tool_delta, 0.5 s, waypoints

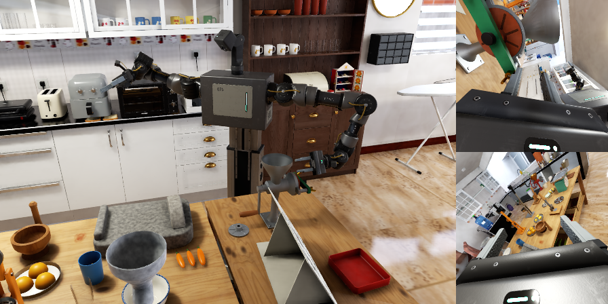R -585 372 1623, -54 21 -81, -70 41 58, 110. L 323 703 1419, -96 0 -26, -14 -85 50, 40. Base. Camera 926, 0 41 91, 100 1 0

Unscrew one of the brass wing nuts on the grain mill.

R500499500 L500468500500500516500 B500500500
